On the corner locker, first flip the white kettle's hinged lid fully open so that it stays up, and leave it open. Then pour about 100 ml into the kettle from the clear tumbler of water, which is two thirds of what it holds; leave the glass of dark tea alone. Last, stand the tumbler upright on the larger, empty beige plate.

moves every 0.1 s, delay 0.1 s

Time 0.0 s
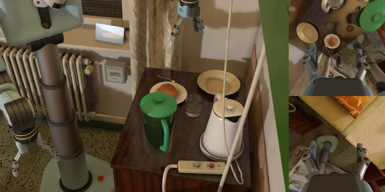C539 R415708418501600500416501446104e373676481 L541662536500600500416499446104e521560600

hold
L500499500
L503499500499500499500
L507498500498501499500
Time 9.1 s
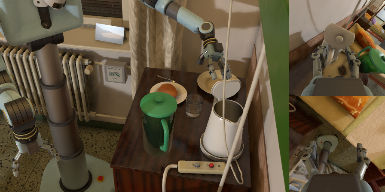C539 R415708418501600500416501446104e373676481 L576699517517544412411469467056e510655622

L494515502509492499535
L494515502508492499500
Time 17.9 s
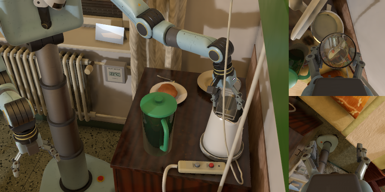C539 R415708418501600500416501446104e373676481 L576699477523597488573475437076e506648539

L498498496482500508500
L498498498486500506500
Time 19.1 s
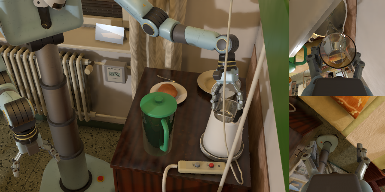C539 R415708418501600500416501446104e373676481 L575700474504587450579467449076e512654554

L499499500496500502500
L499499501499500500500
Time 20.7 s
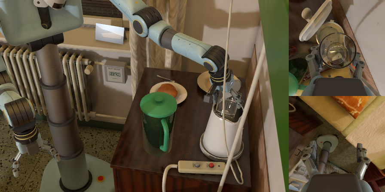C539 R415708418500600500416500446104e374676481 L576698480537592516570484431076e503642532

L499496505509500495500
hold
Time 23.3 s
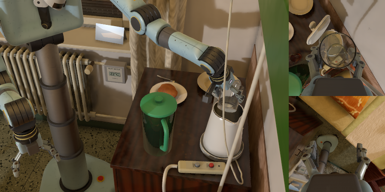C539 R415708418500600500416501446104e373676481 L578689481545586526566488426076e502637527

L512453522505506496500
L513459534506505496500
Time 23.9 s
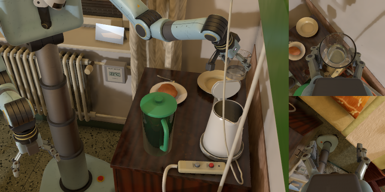C539 R415708418501600500416501446104e373676481 L587669505555578530557492418076e506652544

L509515553505502497500
L508522551504502498500
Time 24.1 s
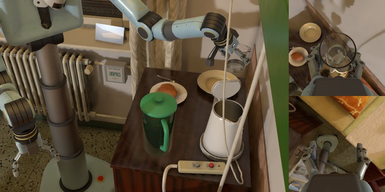C539 R415708418501600500416501446104e373676481 L588671513557576531556493417076e507656548

L507527547504502498500
L506530544503502498500
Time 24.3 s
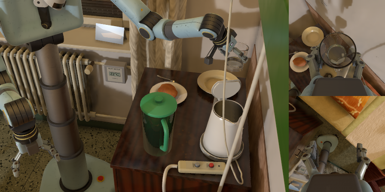C539 R415708418501600500416501446104e373676481 L591678526559574533554495416076e508663564

L505533542503503498500
L505535541503503499500
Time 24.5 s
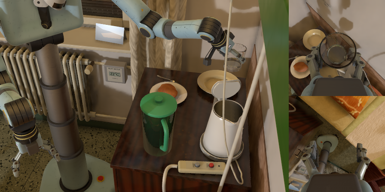C539 R415708418501600500416501446104e373676481 L592686535561572533552496414076e508666575

L504536541502503499500
L504535540501503499500
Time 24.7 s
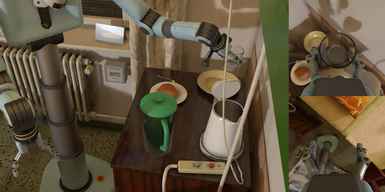C539 R415708418501600500416501446104e373676481 L593692541562571533550497414076e508667580

L503535540502504499500
L503535540502504499500
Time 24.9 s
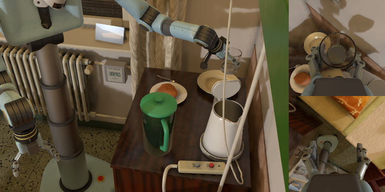C539 R415708418501600500416501446104e373676481 L594702552564570532547497412076e507668595

L503535540502504499500
L503534541502504499500
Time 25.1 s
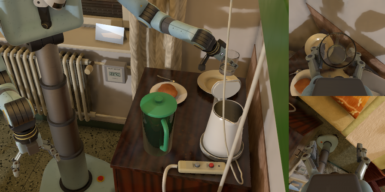C539 R415708418501600500416501446104e373676481 L595708559565570531545498411076e506668599

L502534541501504499500
L502533541501504499500
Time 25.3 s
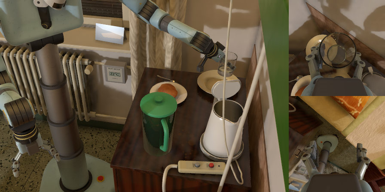C539 R415708418501600500416501446104e373676481 L596716567566569530542499409076e505667607

L501534541501504500500
L501534540501504500500
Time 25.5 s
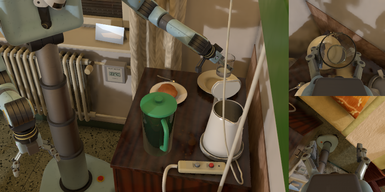C539 R415708418501600500416501446104e373676481 L597723576568568528539499408076e504666614

L501534537502503499500
L501532531502503499500
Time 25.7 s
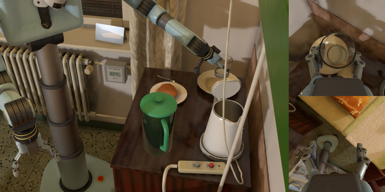C539 R415708418501600500416501446104e373676481 L597731585569568527537499407076e502665618

L499527521
L499521511500501500500
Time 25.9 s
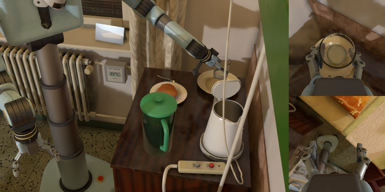C539 R415708418501600500416501446104e373676481 L598738591570567526535500406076e501666620

L499511504
hold
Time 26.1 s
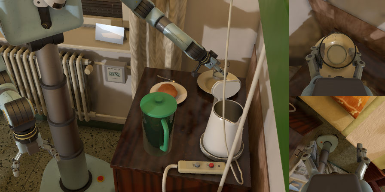C539 R415708418501600500416501446104e373676481 L598743593570567526534500406076e499667619

L499498499
hold
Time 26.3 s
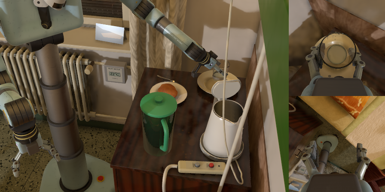C539 R415708418501600500416500446104e373676481 L598743593570567526534500406076e499668618

L499500499
L500503500
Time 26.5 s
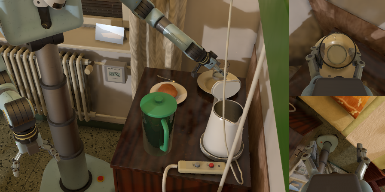C539 R415708418501600500416500446104e373676481 L597743593570567526534500406076e499668618

L500508501
L499514502
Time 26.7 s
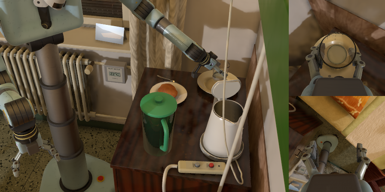C539 R415708418501600500416500446104e373676481 L598744593570567526534500406076e499668618

L499517502
L500516502
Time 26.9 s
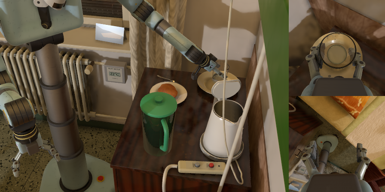C539 R415708418501600500416500446104e373676481 L598748593570567526534500406076e499669615

L499515501
L499512501
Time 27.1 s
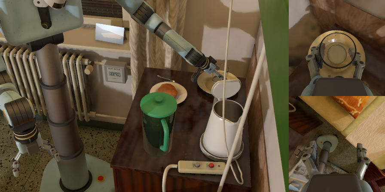C539 R415708418501600500416500446104e373676481 L598751594570567526534500406076e498671612

L499510500
L499507500
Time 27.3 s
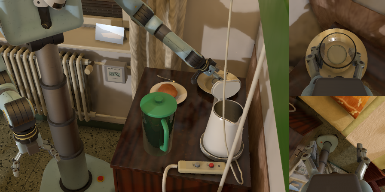C539 R415708418501600500416500446104e373676481 L598755594570567526534500406076e498672608

L499505500
L499502500
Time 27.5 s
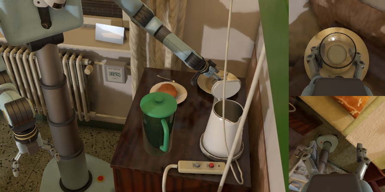C539 R415708418501600500416500446104e373676481 L598756594570567526534500406076e498673608

hold
hold
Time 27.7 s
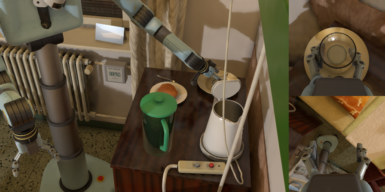C539 R415708418501600500416501446104e373676481 L598756594570567526534500406076e498673607

L499503500500500500521
hold
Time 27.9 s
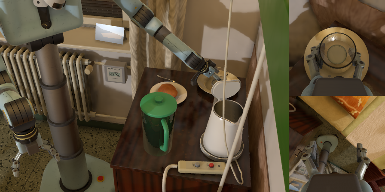C539 R415708418501600500416501446104e373676481 L598756594570567526534500406076e498673607

hold
hold
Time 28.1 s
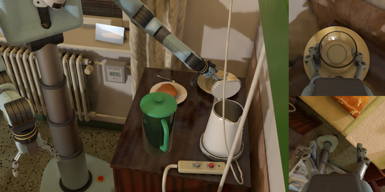C539 R415708418501600500416501446104e373676481 L598757594570567525534500406094e498673607

hold
hold
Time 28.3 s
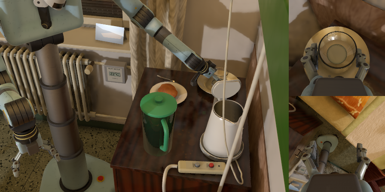C539 R415708418501600500416501446104e373676481 L598757594570567525534500406103e498673606

L499498500
L494491498
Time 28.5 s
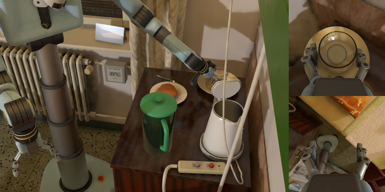C539 R415708418501600500416501446104e373676481 L598756594570567525534500406104e498673606

L487483495
L479475493
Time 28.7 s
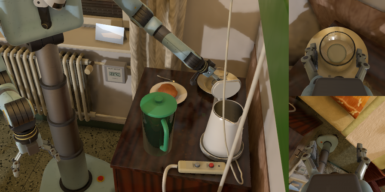C539 R415708418500600500416500446104e373676481 L596754593570567526534500406104e497673609

L474469491
L474465490
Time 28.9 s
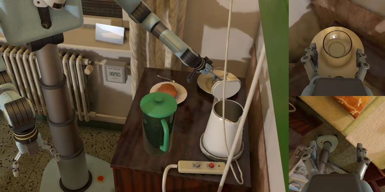C539 R415708418501600500416501446104e374676481 L591748591570567526534500406104e495672616

L475465490
L477467491
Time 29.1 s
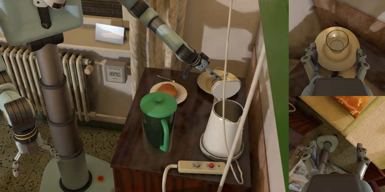C539 R415708418501600500416501446104e374676481 L585741589570567525534500406104e494669623

L479469492
L484475494
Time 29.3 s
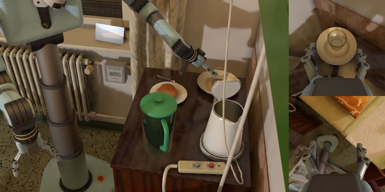C539 R415708418500600500416501446104e374676481 L580734587570567525534500406104e495665629

L489482496
L494490498
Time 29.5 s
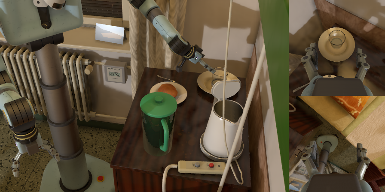C539 R415708418501600500416501446104e374676481 L577728586570567525534500406104e496660633

hold
hold
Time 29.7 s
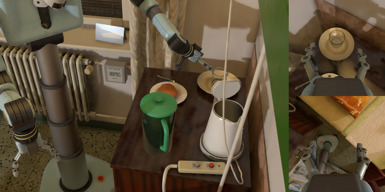C539 R415708418501600500416501446104e374676481 L576727586570567526534500406104e497660634

L500499500500501500500
L500499500
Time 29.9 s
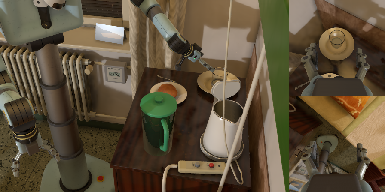C539 R415708418501600500416501446104e373676481 L576727586570567526534500406104e497659634

L500500500500500500500
L500500500
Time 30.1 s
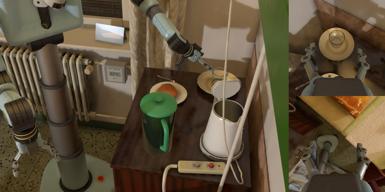C539 R415708418501600500416501446104e373676481 L576727586570567525534500406104e497659634

hold
hold
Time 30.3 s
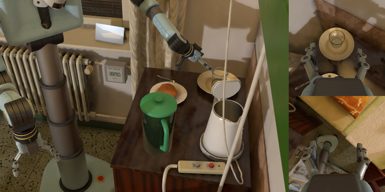C539 R415708418501600500416501446104e373676481 L576727586570567525534500406104e497659634

hold
hold
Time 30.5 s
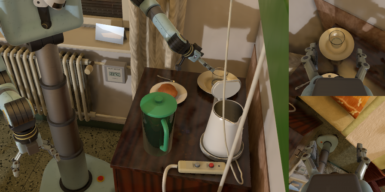C539 R415708418501600500416501446104e373676481 L576727586570567525534500406104e497659634

hold
hold
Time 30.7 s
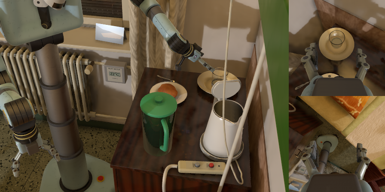C539 R415708418501600500416501446104e373676481 L576727586570567525534500406104e497659634

hold
hold
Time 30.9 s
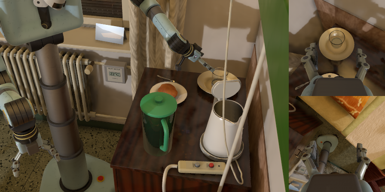C539 R415708418501600500416501446104e373676481 L576727586570567525534500406104e497659634

hold
hold
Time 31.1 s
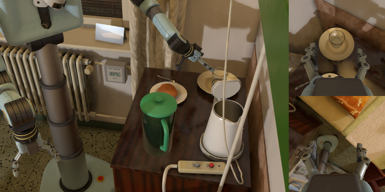C539 R415708418501600500416501446104e373676481 L576727586570567525534500406104e497659634

hold
hold
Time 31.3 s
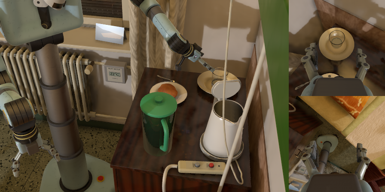C539 R415708418501600500416501446104e373676481 L576727586570567525534500406104e497659634

done
